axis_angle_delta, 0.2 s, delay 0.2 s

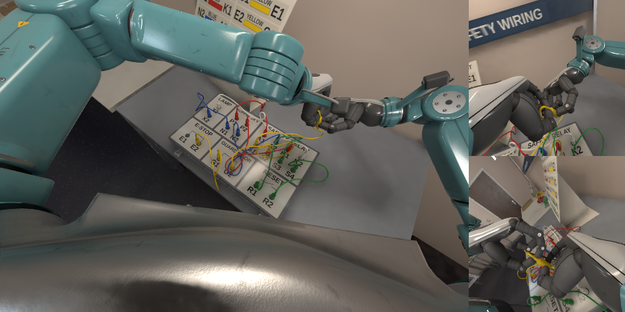R 385 -150 1044, -57 79 -24, 80 47 -37, 1, tips 17 35 106, 18 57 108, 6 45 63. L 394 -150 1063, -8 -45 -89, -91 40 -12, 0, tips 18 -36 106, 19 -54 108, 6 -44 71. Base. Camera 126 9 1353, 44 6 -90, 14 -99 0

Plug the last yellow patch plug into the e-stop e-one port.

right position: 0.0 0.0 0.0; rotation: -0.95 0.30 -0.07 0.1; gripper: 0.0; thumb: 0.2 0.6 -0.3; index: 0.1 -0.7 -0.3; middle: 0.0 0.0 0.0
left position: 0.0 0.0 0.0; thumb: 0.1 -0.9 -0.5; index: 0.1 1.0 -0.6; middle: 0.1 0.0 -0.7
base: 0.0 0.0 0.0
